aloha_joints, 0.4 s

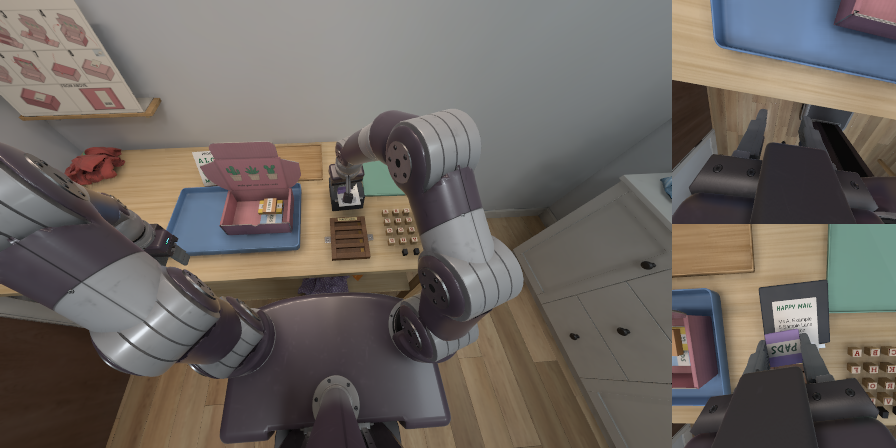R joints -18 13 31 90 -9 25 18, 507 -57 934, 34 4 -94, 14 -99 1, 44. L joints 48 2 24 115 0 38 -48, 269 419 939, 1 2 -100, 0 -100 -2, 47. Torso joints 643. Base. Camera 10 -3 1504, 52 -3 -85, -6 -100 0
[0.834, 0.043, 0.417, 2.005, -0.002, 0.656, -0.834, 0.50, -0.319, 0.235, 0.541, 1.578, -0.159, 0.445, 0.309, 0.47, 0.643, 0.000, 0.000, 0.000]

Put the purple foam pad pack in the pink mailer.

[0.835, 0.043, 0.417, 2.005, -0.001, 0.657, -0.836, 0.50, -0.624, 0.290, 0.574, 1.473, -0.393, 0.480, 0.816, 0.44, 0.643, 0.000, 0.000, 0.000]
